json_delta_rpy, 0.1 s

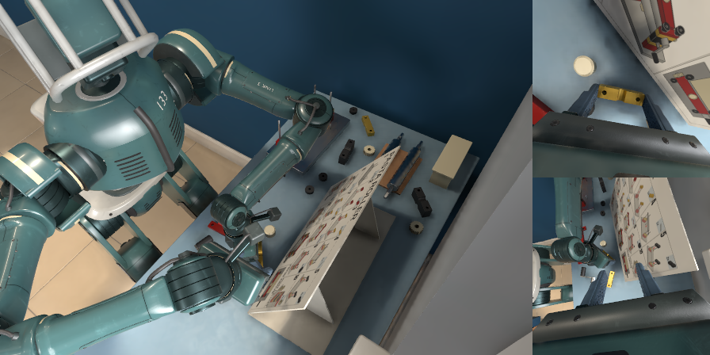R 458 -90 278, -7 57 -82, 100 5 -5, 50. L 356 25 19, 16 14 -98, 64 -77 0, 75. Base. Camera 698 -301 950, -40 45 -80, 81 59 -7

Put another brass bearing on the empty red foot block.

{"left": {"position": {"x": -1.5, "y": 4.5, "z": 11.5}, "rotation": {"roll": 0.1, "pitch": 0.3, "yaw": -1.3}, "grip": 0.59}}
